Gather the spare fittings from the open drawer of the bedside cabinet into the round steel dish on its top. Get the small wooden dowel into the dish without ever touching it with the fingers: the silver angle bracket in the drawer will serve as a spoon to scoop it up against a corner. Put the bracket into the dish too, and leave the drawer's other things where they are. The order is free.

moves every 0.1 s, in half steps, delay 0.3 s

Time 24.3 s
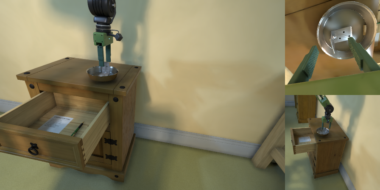C529 R461551425500600500483500401080e442407346

R501428502
R500448500
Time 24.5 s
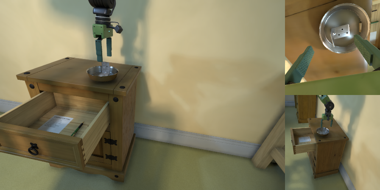C529 R461542425500600500483500401104e441403343

R500468500
R500482500
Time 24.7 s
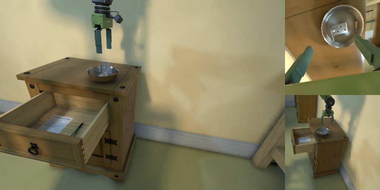C529 R461533425500600500483500401104e440398339

hold
R500498500
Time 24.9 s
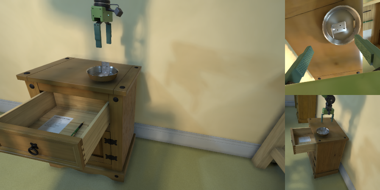C529 R461528425500600500483500401104e439395336

hold
hold
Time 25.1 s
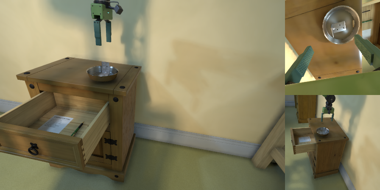C529 R461527425500600500483500401104e439394335

hold
hold
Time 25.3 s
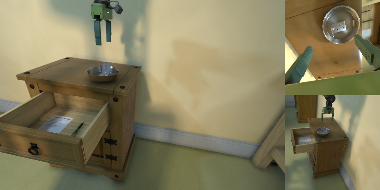C529 R461527425500600500483500401104e439394335

hold
hold
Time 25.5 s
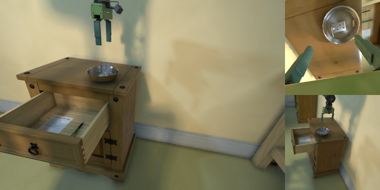C529 R461527425500600500483500401104e439394335

hold
hold
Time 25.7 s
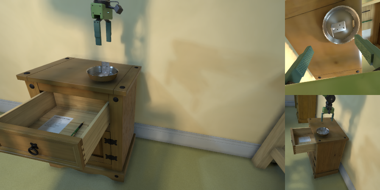C529 R461527425500600500483500401104e439394335

hold
hold
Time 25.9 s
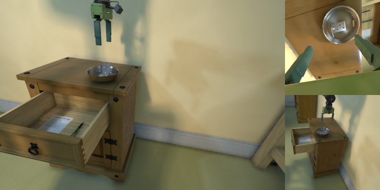C529 R461527425500600500483500401104e439394335

done
